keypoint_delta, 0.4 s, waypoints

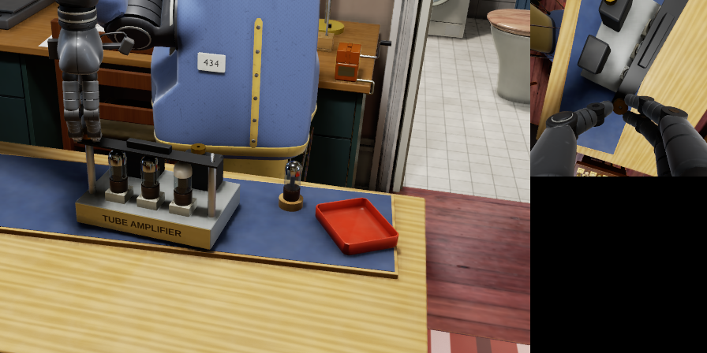R -278 535 1109, 0 100 0, 13 0 -99, 16, tips 0 -20 176, 15 19 178, -15 18 177. Camera 725, 2 49 87, 100 -5 0

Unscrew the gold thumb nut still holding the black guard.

R499500500488500475510500521t500512496i500489496m500491497
